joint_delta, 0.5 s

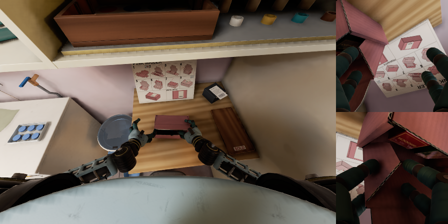R joints -14 42 -45 125 -30 -40 -48, 392 -93 971, 80 32 -51, -49 84 -24, 30, tips 19 -24 131, 19 22 131, -19 21 130, -19 -22 131. L joints -8 49 -55 136 -31 -62 -47, 366 122 1000, 80 -14 -58, 41 83 37, 87, tips 19 52 131, 19 -51 131, -19 -52 131, -19 51 131. Torso joints 870. Base. Head 0 58. Camera 119 -1 1556, 53 0 -85, 0 -100 0

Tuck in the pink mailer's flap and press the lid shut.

R500500500500500500499498t500502500i500500500m500500500r500502499 L892270526424994068015501t500501500i500500500m500500500r500500500 B500500500
